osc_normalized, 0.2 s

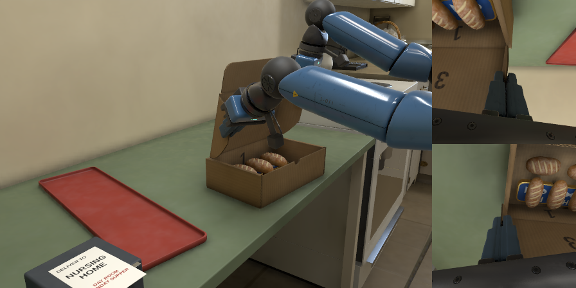R 538 -89 980, 22 1 -98, -34 94 -6, 2. L 519 197 949, 78 -12 -61, 20 98 6, 6. Base. Camera -91 750 1172, 73 -62 -30, -65 -76 -2

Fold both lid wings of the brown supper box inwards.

[-0.029, 0.045, -0.016, 0.061, -0.029, -0.209, 0.99, -0.020, -0.050, -0.017, -0.049, -0.037, 0.214, 1.00, 0.000, 0.000, 0.000]
